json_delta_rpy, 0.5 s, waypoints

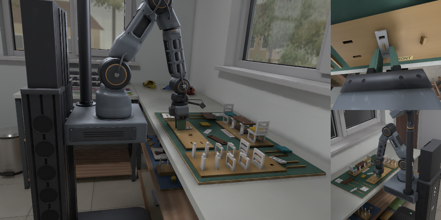R 351 37 37, 10 0 -99, 0 -100 0, 20. Base. Camera 49 -905 372, 23 94 -26, 97 -22 6

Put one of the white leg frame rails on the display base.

{"arm": {"position": {"x": 0.0, "y": 0.0, "z": 0.9}, "grip": 0.33}, "base": {"forward": 0.1, "left": 0.0, "turn_left": 0.0}}
